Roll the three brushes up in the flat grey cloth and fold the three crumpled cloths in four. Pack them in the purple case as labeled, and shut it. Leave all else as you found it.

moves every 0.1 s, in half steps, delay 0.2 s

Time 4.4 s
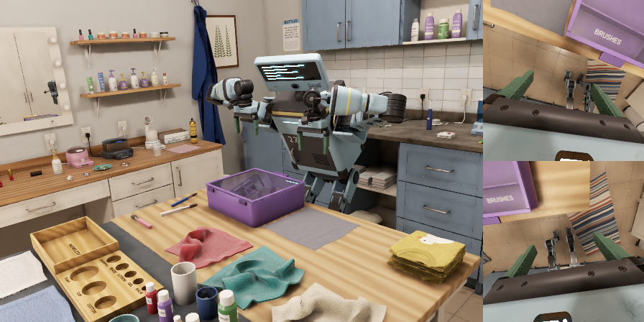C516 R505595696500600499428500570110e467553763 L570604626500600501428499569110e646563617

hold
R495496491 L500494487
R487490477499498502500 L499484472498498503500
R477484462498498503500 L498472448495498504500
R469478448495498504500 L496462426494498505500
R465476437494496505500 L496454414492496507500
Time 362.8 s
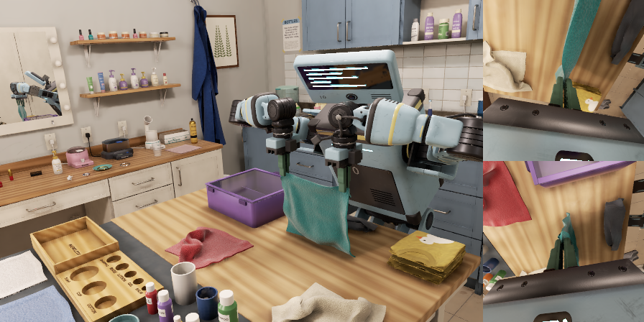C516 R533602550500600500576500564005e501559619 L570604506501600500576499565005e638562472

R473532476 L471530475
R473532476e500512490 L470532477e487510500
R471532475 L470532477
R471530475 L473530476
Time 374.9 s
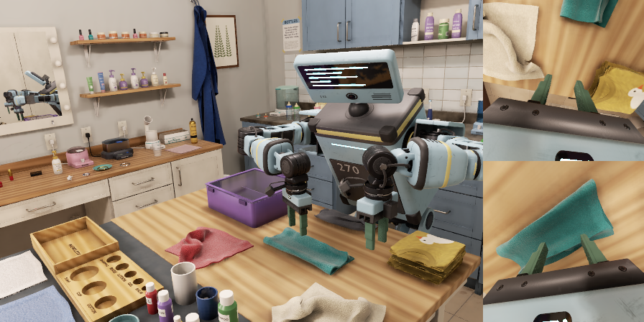C516 R540642527500600500462500593066e507582598 L582626467500600500577500564045e659577466

R516536479498468499500 L515492458
R513528483500474500500 L513494467
R510522490500480500500 L508498476
R505510494 L504498488
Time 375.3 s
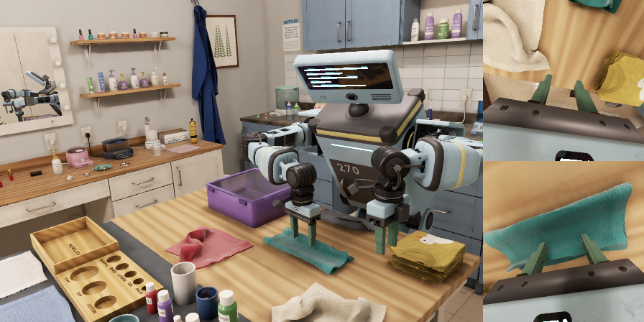C516 R544649523500600500441500581066e510586593 L585624458500600500577500564045e662576467

R501502498500496500500
R500500500
hold
hold
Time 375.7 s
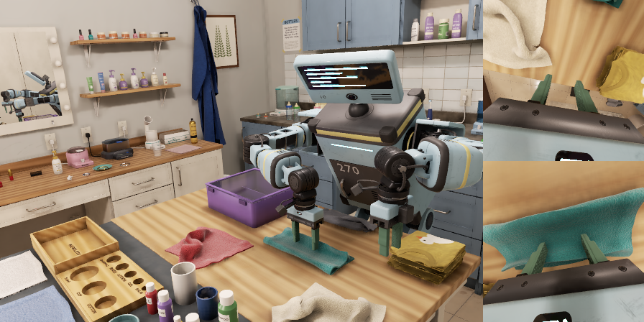C516 R545651522500600500435500576066e512588591 L586624456500600500577500564045e662576467

hold
R500504500
R500508500
R500508500
R500508500
R500508500
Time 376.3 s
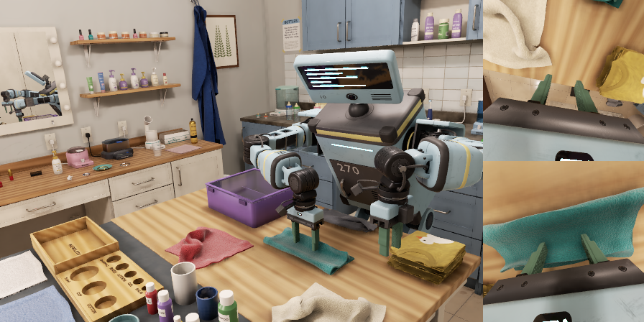C516 R545652522500600500435500576066e512589591 L586624456500600500577500564045e662576467

R500508500
R500508500
R500508500
R500508500500500500497
